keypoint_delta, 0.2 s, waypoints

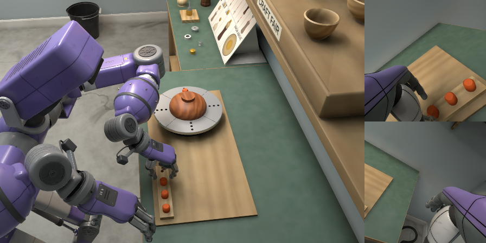R -122 687 403, 0 100 0, 100 0 -9, 96, tips 15 -12 123, 21 106 124, 4 106 125, -13 107 122. L -54 885 681, 0 100 0, -100 0 -7, 21, tips 15 -22 124, 16 -72 126, 6 -44 74, -10 -41 66. Base. Camera 949, 0 70 72, 100 0 0

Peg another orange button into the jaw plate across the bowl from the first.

R500500500 L500506501504500500495500500t500497500i499504500m500500500r500499499 B500500500
